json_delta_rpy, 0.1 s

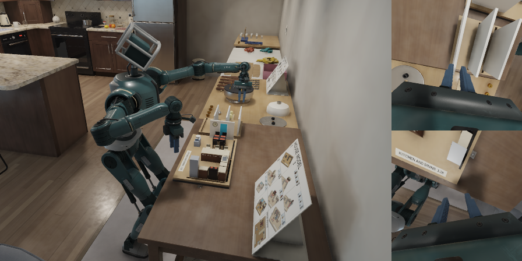R 351 -358 188, 0 1 -100, 61 -79 -1, 39. L 603 323 184, -1 -25 -97, -100 0 1, 16. Base. Camera 673 -1444 855, -18 87 -46, 98 21 1

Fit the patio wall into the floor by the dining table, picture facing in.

{"left": {"position": {"x": 0.6, "y": -0.9, "z": -5.7}}}
